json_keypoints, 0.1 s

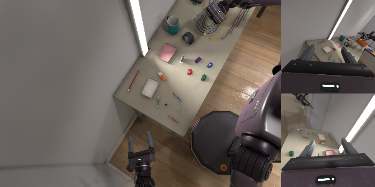R 495 -315 240, 36 92 -16, 87 -27 41, 83. L 472 340 239, 63 -75 -18, -68 -65 34, 84. Camera 308 355 1145, 28 -20 -94, -84 -53 -14
{"right": {"points": [452.3, -425.8, 258.6, 449.9, -301.5, 218.8, 539.9, -329.0, 260.6]}, "left": {"points": [395.9, 430.2, 261.0, 436.7, 306.1, 257.3, 506.9, 373.6, 221.5]}}

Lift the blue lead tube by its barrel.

{"right": {"points": [448.0, -399.3, 250.6, 449.0, -278.6, 205.4, 532.4, -302.2, 241.9]}, "left": {"points": [381.6, 380.3, 245.4, 431.9, 262.7, 227.4, 491.7, 331.7, 198.4]}}
